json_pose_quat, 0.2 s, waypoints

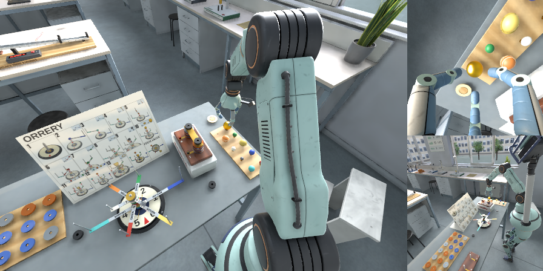R 462 -257 942, 0 0 -100, -8 100 0, 56, tips 0 -36 146, 31 18 147, -31 18 146. Base. Camera 35 168 1541, 52 -34 -78, -55 -84 0
{"arm": {"position": [0.462, -0.257, 0.942], "rotation": [0.002, 0.042, -0.999, 0.000], "gripper": 0.056, "thumb": [0.000, -0.036, 0.146], "index": [0.031, 0.018, 0.147], "middle": [-0.031, 0.018, 0.146]}, "base": [0.000, 0.000, 0.000]}

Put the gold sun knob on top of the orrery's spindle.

{"arm": {"position": [0.463, -0.258, 0.935], "rotation": [0.000, 0.041, -0.999, 0.003], "thumb": [0.000, -0.036, 0.147]}}
